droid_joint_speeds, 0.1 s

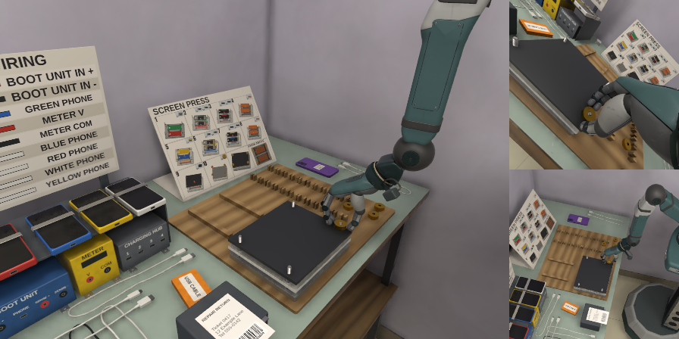R joints -19 44 135 -36 4, 455 158 84, 0 5 -100, 96 28 1, 34, tips 15 22 124, 24 72 125, 7 71 126. Torso joints 742. Base. Camera 83 735 563, 68 -57 -46, -63 -77 1

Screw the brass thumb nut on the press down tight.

[-0.13, 0.02, 0.04, -0.21, -1.46, 0.65, 0.000, 0.000, 0.000, 0.000, 0.000, 0.000, 0.000, 0.000, 0.000, 0.000, 0.000, 0.000, 0.00]
